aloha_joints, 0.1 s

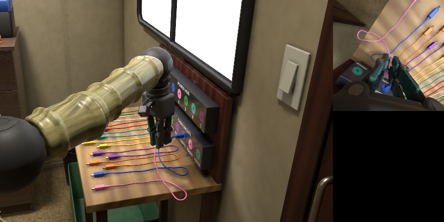R joints 127 90 56 117 -91 -87 25, 577 -554 870, 11 0 -99, -4 100 -1, 12. Torso joints 523. Camera -18 -1250 1366, 60 69 -41, 76 -65 4
[2.221, 1.565, 0.980, 2.045, -1.596, -1.523, 0.440, 0.11, 0.523]

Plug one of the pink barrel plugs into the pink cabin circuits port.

[2.213, 1.522, 0.963, 2.030, -1.620, -1.503, 0.785, 0.00, 0.523]
